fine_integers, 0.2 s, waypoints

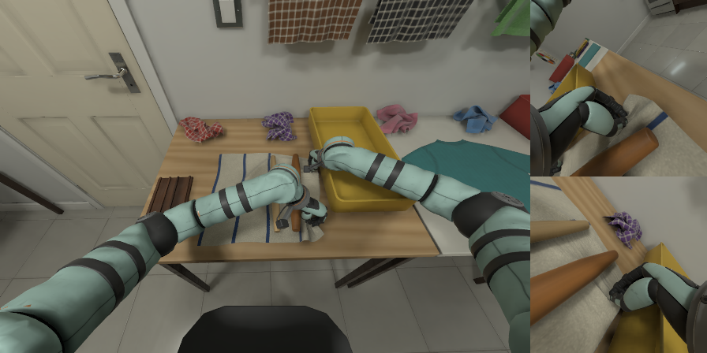R 601 -171 14, 0 0 -100, 100 9 0, 0, tips 13 39 102, 18 45 104, 4 46 104. L 400 -136 14, 0 0 -100, 0 100 0, 0, tips 13 -38 102, 18 -48 104, 4 -47 103. Base. Head 0 43. Camera 152 -1 542, 62 0 -78, 0 -100 0
60119,-17072,1378,-21225,-23159,-19,0,1303,3937,10171,1799,4457,10434,391,4570,10407,39991,-13566,1419,72,-31403,59,0,1309,-3761,10161,1816,-4793,10425,378,-4707,10283,0,0,0,-11,7497

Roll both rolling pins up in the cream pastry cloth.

60053,-16761,2774,-21225,-23165,-13,33,1521,4983,9637,1688,3472,10001,389,4068,10203,40020,-13260,2845,56,-31419,38,0,1467,-4874,9662,1713,-3735,10001,378,-4513,10289,-4,2,1,-3,7497
